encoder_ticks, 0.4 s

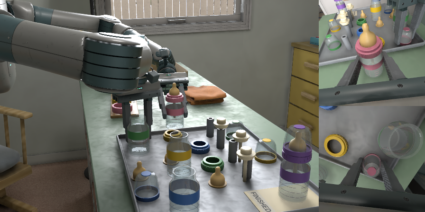R joints 82 52 -93 128 80 -86 155, 469 -243 21, 0 0 -100, -98 -20 0, 50. L joints 80 18 -101 83 138 -33 111, 608 -164 50, -13 -86 -50, -99 15 0, 56. Torso joints 611. Base. Camera 260 -1221 442, 26 91 -31, 96 -28 -2
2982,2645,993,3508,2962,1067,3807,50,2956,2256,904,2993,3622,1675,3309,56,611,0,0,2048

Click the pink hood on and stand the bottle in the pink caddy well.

3011,2642,1011,3509,3002,1047,3779,42,2956,2255,904,2994,3622,1675,3309,50,611,0,0,2048
